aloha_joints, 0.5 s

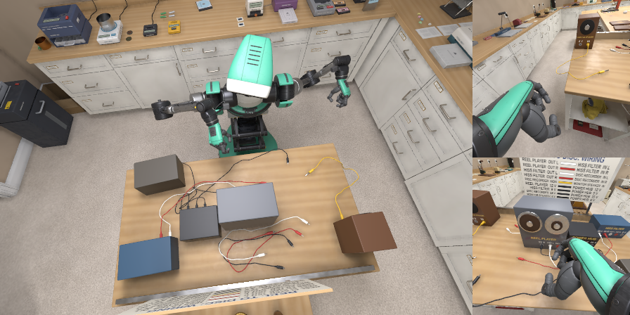R joints 145 67 -80 123 96 -81 86, 480 -137 226, 12 51 -85, 97 -24 -1, 17, tips 17 24 107, 17 69 108, 7 43 74, -10 40 66, -21 39 60. L joints 146 137 -62 131 108 -102 41, 252 455 146, 27 -39 -88, -82 -57 1, 15, tips 17 -26 106, 17 -68 108, 6 -43 74, -10 -40 66, -21 -39 60. Torso joints 102. Base. Camera 961 -112 1110, -43 0 -90, 10 99 -5
[2.541, 2.390, -1.083, 2.287, 1.879, -1.779, 0.718, 0.15, 0.017, -0.026, 0.106, 0.017, -0.068, 0.108, 0.006, -0.043, 0.074, -0.010, -0.040, 0.066, -0.021, -0.039, 0.060, 2.527, 1.165, -1.391, 2.140, 1.683, -1.414, 1.501, 0.18, 0.017, 0.024, 0.107, 0.017, 0.069, 0.108, 0.007, 0.043, 0.074, -0.010, 0.040, 0.066, -0.021, 0.039, 0.060, 0.102, 0.000, 0.000, 0.000]

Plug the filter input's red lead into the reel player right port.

[2.539, 2.388, -1.081, 2.291, 1.880, -1.779, 0.723, 0.15, 0.016, -0.026, 0.106, 0.017, -0.068, 0.108, 0.006, -0.043, 0.074, -0.010, -0.040, 0.065, -0.021, -0.039, 0.060, 2.525, 1.170, -1.392, 2.139, 1.684, -1.411, 1.497, 0.18, 0.016, 0.024, 0.107, 0.017, 0.069, 0.108, 0.007, 0.043, 0.074, -0.010, 0.040, 0.066, -0.022, 0.039, 0.059, 0.102, -0.006, 0.032, 0.000]
